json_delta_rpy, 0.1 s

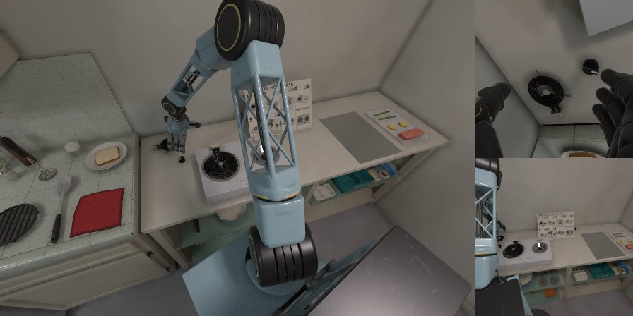R 795 -7 128, 30 0 -95, -72 66 -23, 130, tips 0 -78 176, 30 76 178, 0 75 178, -30 76 178. Camera 5 161 841, 54 -36 -76, -55 -83 0

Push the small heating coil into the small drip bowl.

{"arm": {"position": {"x": 16.3, "y": 6.4, "z": -5.3}, "rotation": {"roll": -0.8, "pitch": 2.7, "yaw": 4.0}, "grip": 0.78, "thumb": {"thumb_x": 0.0, "thumb_y": 9.4, "thumb_z": 2.4}, "index": {"index_x": 0.0, "index_y": -5.2, "index_z": 1.0}, "middle": {"middle_x": 0.0, "middle_y": -4.2, "middle_z": 1.1}, "ring": {"ring_x": 0.0, "ring_y": -4.8, "ring_z": 1.0}}}
